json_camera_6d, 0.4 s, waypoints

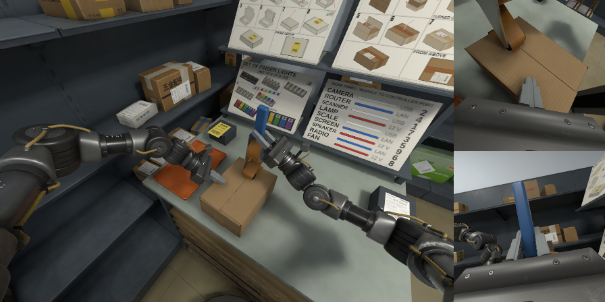R 104 -67 607, -68 -73 2, 62 -56 55, 22. L -21 115 696, 73 55 41, -13 70 -70, 0. Base. Head 0 45. Camera 696, 0 -71 -71
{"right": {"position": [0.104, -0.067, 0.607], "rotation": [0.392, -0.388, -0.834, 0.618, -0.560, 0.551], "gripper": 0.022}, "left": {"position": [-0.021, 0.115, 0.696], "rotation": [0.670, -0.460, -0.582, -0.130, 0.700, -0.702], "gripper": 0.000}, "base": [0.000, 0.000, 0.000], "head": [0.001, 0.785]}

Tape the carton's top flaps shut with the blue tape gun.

{"right": {"position": [0.090, -0.053, 0.595], "rotation": [0.364, -0.357, -0.860, 0.616, -0.600, 0.510], "gripper": 0.000}, "left": {"position": [-0.021, 0.121, 0.704], "rotation": [0.670, -0.459, -0.584, -0.135, 0.698, -0.703], "gripper": 0.000}, "base": [0.000, 0.000, 0.000], "head": [0.002, 0.785]}
